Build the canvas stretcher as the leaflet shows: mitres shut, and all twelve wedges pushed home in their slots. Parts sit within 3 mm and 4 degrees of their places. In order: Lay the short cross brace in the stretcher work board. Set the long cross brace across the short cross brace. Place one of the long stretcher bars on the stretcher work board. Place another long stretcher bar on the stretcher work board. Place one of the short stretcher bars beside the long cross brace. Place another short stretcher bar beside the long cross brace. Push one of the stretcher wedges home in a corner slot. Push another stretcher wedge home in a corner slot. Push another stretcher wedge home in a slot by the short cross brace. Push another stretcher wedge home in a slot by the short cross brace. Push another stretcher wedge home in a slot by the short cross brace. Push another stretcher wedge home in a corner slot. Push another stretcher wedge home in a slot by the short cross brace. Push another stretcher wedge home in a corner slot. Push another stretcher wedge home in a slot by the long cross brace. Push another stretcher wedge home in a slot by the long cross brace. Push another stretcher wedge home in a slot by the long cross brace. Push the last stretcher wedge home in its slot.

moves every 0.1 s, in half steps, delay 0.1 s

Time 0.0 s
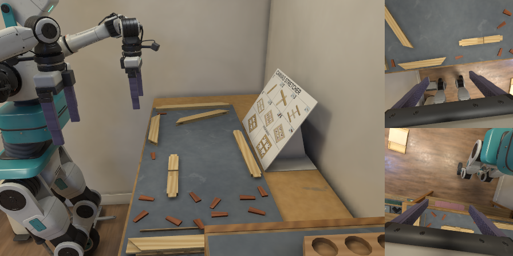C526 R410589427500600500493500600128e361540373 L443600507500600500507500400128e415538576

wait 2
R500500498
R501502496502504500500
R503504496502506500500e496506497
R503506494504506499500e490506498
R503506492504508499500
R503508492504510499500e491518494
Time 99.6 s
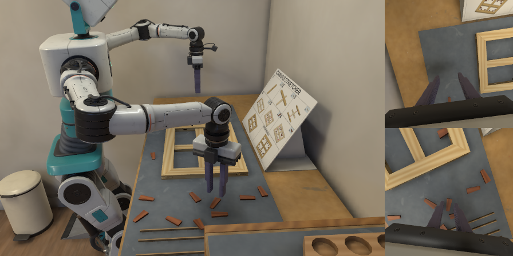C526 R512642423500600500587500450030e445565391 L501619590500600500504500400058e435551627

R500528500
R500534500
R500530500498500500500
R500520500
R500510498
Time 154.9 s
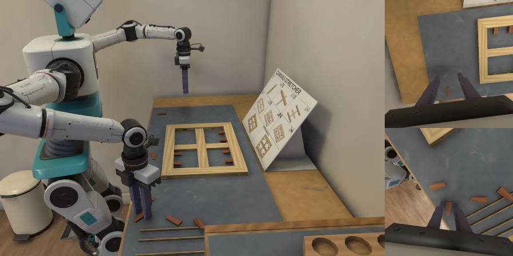C526 R458651410500600500580500440030e395554380 L486619590500600500507500400058e419551625

hold
R500500500500500500485
hold
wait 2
R500498500
R500492500
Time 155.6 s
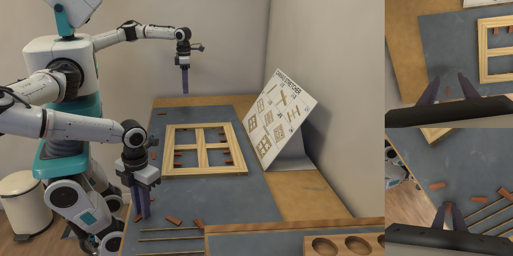C526 R458651410500600500580500440019e395554380 L486619590500600500507500400058e419551625

R500484500
R499472504e488506500
R502462511500502500500
R507462526500508500500
R512468545500512500500
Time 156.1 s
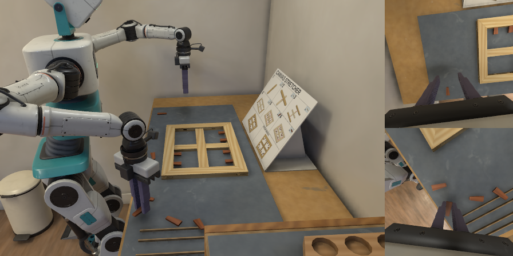C526 R458645411500600500579500439019e393555380 L485619590500600500507500400058e419551625

R518478568500516500500
R523490588500520500500
R525498598500524502500
R526500602500526500500
R528500605502524500500
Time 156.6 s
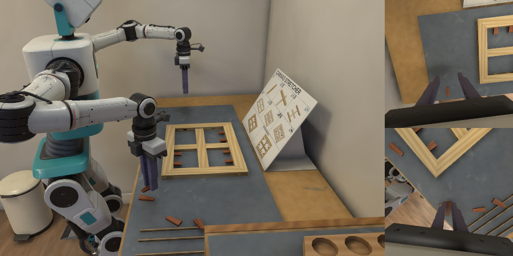C526 R463640431500600499568500426019e410559381 L485619590500600500507500400058e419551625

R528500605502524500500
R526500604500526500500
R526500604500526498500e605526558
R528500605502526498500e599520569
R528500605502526500500e592516574
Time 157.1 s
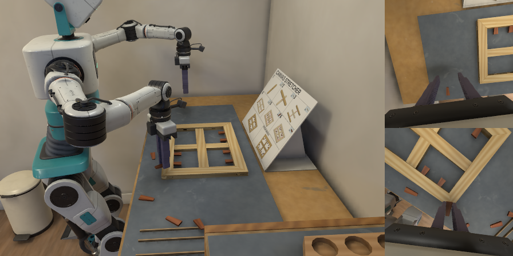C526 R471640460499600499548500412019e441567392 L486619590500600500507500400058e419551625

R526502604500526500500
R528500605500526498500
R528498605502524498500
R526500602502524498500
R524502600500524498500
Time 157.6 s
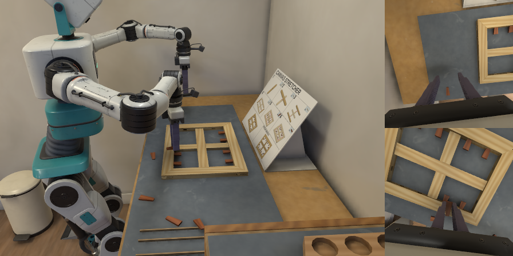C526 R479640490499600499525500403019e465572416 L486619590500600500507500400058e419551625

R523504594500524498500
R520514577502520498500
R516526556502514498500
R508536532
R503538515502502500500
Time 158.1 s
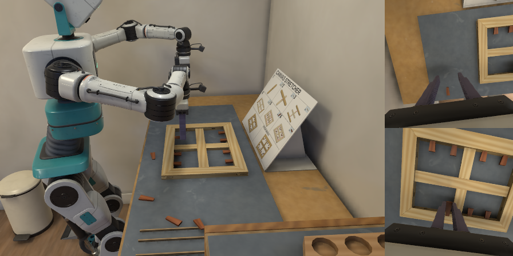C526 R484643513499600499505499400019e474576439 L486619590500600500507500400058e419551625

R501534506502502500500
R502528500
R500518500
R500508500
hold
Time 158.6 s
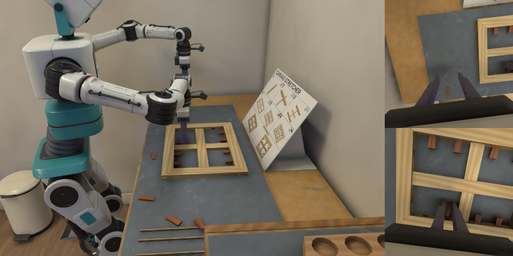C526 R485651515499600500504500400019e473580441 L485619590500600500507500400058e419551625

hold
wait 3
R498498500500500500509
R498492500
R498490498
R496494499
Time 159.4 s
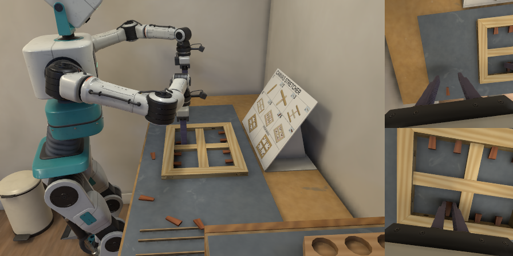C526 R485650515500600500504500400019e473579441 L486619590500600500507500400058e419551625

hold
R498500500
hold
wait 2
R498500502500500502500e502492500
R494500501
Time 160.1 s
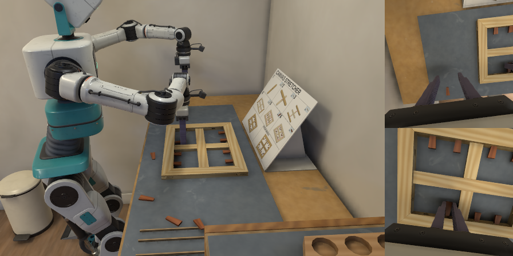C526 R484650515500600500504500400019e473579440 L486619590500600500507500400058e419551625

R492500501
R490500498
R488500498
R484500499
R484500499
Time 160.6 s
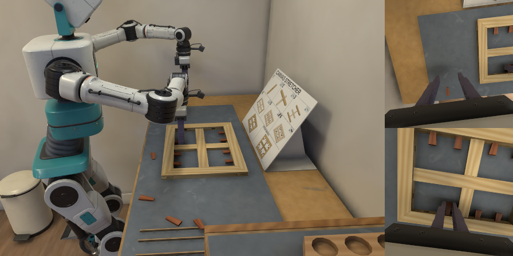C526 R482650515499600500504500400019e474578440 L486619590500600500507500400058e419551625

R488500500
R490500500
hold
R496500499
hold
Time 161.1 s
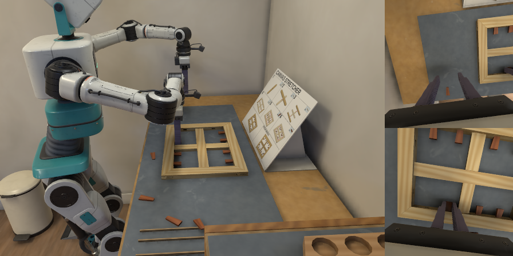C526 R479650515499600500504500400019e473579440 L486619590500600500507500400058e419551625

hold
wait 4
R500500500500500500511
hold
hold
hold
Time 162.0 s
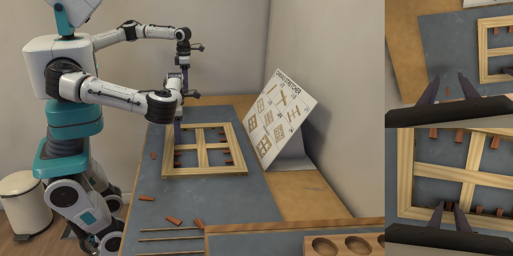C526 R478650515499600500504500400030e473579440 L486619590500600500507500400058e419551625

R500496500
R500490500
R500480498
R499472494
R495468483
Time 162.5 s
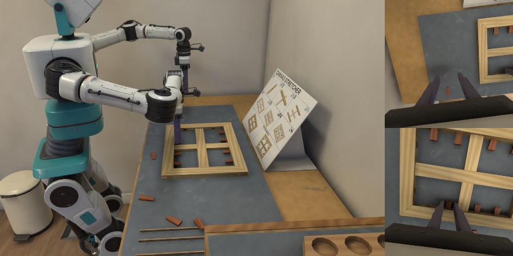C526 R478646514499600500504500400030e474578439 L486619590500600500507500400058e419551625

R492468466500504500500
R488474445500506500500
R481484425500506500500
R477494414500508500500
R474500408500510500500
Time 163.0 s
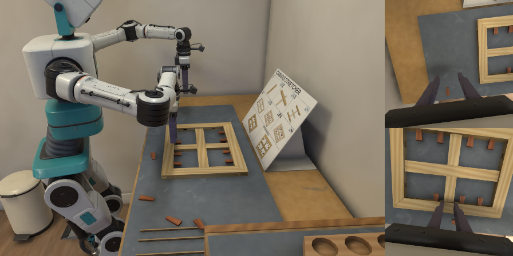C526 R475640500500600501499501400030e470574427 L486619590500600500507500400058e419551625

R475500404498510502500
R475500402498510502500
R475500404500510502500
R473500404500510500500
R473502404498510500500
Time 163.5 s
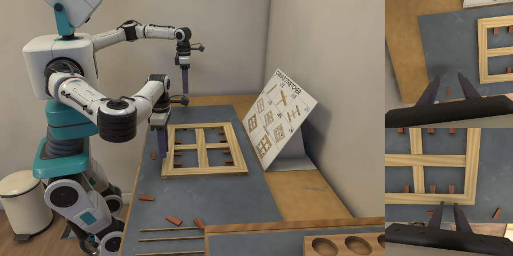C526 R467640473500600501489501401030e453571402 L486619590500600500507500400058e419551625

R475500404498510502500
R475500404498510502500
R475500402498510500500
R475502404500508500500
R476504410500508502500e395472475
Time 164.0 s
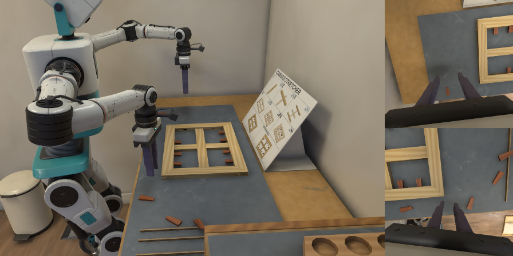C526 R460640446500600500480500402030e424562384 L486619590500600500507500400058e419551625

R480506423498508502500
R485508440498506500500
R489508459500504500500
R494508479
R498508491
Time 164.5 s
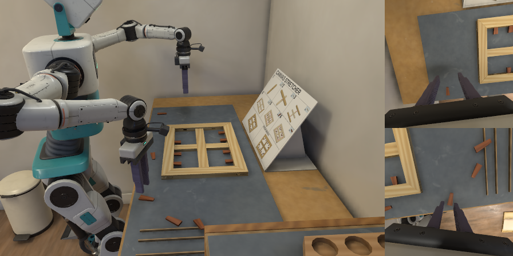C526 R455642429500600501474501403030e402556380 L485619590500600500507500400058e419551625

R501504496498502500500
hold
hold
R500500500
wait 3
R500508500
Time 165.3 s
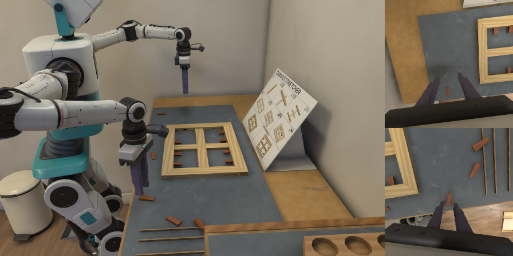C526 R455642428500600500474500404030e401555380 L486619590500600500507500400058e419551625

R500516500
R498528500
R498534500
R500528500
R500520500
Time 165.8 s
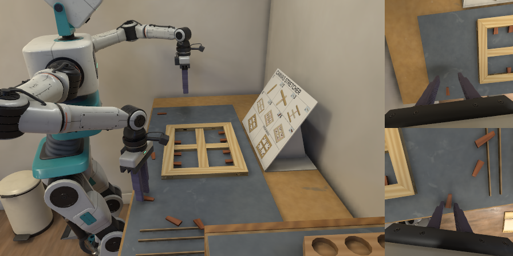C526 R455649428500600500474500404030e403555380 L486619590500600500507500400058e419551625

R500510500
hold
hold
R500500500500500500485
hold
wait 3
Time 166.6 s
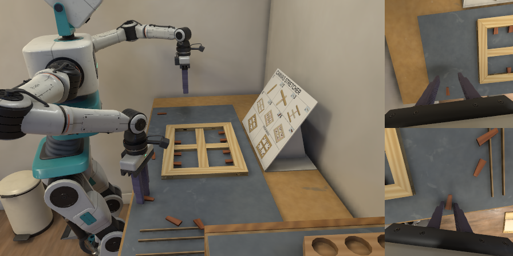C526 R455651428500600500474500404022e404556380 L486619590500600500507500400058e419551625

hold
hold
R500492500
R500484502
R500472502500498500500
R501464506500492500500
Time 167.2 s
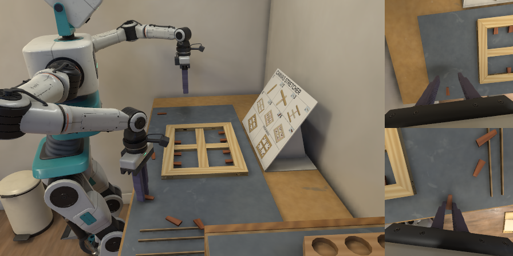C526 R455649428500600500474500404019e404555380 L486619590500600500507500400058e419551625

R505464519500480500500
R510468534500468502500
R515478552500454502500
R519488562500440500500
R520496571502432500500
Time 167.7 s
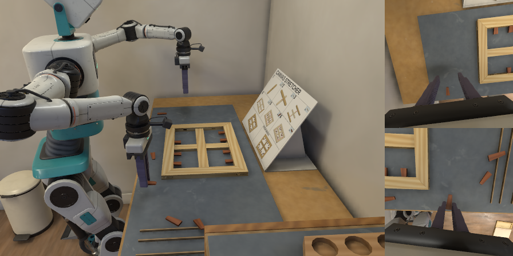C526 R457640436500600500498500400019e409557380 L485619590500600500507500400058e419551625

R520500577502428500500
R522502577502426500500
R522500577500426500500
R520500577500426498500e589522547
R520500577502428498500
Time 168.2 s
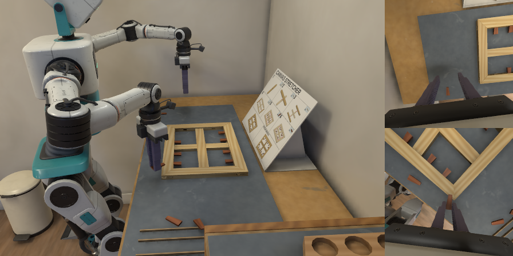C526 R463640457499600500563500423019e434566388 L486619590500600500507500400058e419551625

R522500577502428500500
R520500579502426500500
R522500577502426498500
R522500577502426498500
R520500577500426500500
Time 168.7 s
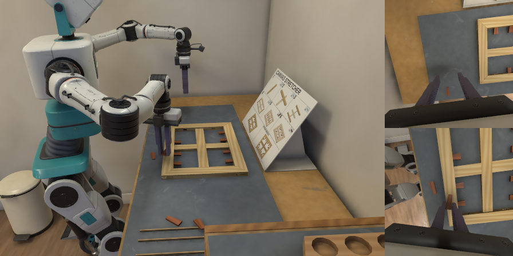C526 R469640478500600500599500484019e456571404 L486619590500600500507500400058e419551625

R520500577500426500500
R522500577502426498500
R522500577502426498500e538496572
R520500577502426500500
R520500577502426500500
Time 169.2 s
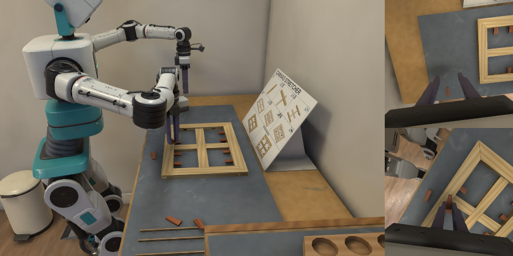C526 R475640500499600500585501553019e469573425 L486619590500600500507500400058e419551625

R520500577502426498500
R522498577502426498500
R521502575502430498500
R518506568502434498500
R516516556500446498500
